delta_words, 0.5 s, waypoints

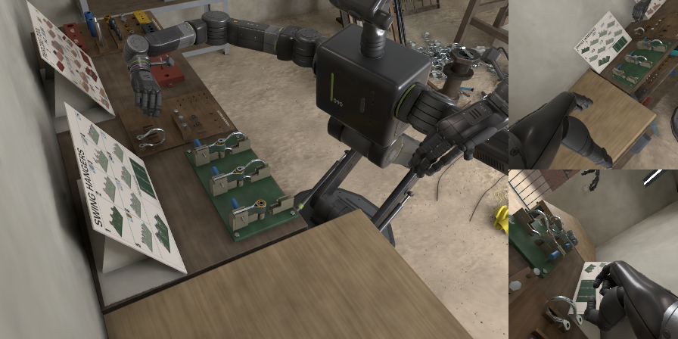R -285 750 950, -6 83 -55, 54 -44 -72, 8, tips 17 30 106, 18 64 107, 6 43 74, -10 40 66, -21 39 60. L 381 549 583, 0 100 0, 98 0 22, 96, tips 15 12 123, 21 -106 124, 4 -106 125, -13 -107 122, -28 -104 102. Base. Camera 861, 2 71 71, 100 -2 0

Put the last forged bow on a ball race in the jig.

R right 7 down 53 away 3 tipnear 1 cw 1 tipright 1 open 1t500500500i500500500m500500500r500500500l500500500 L right 0 B500500500
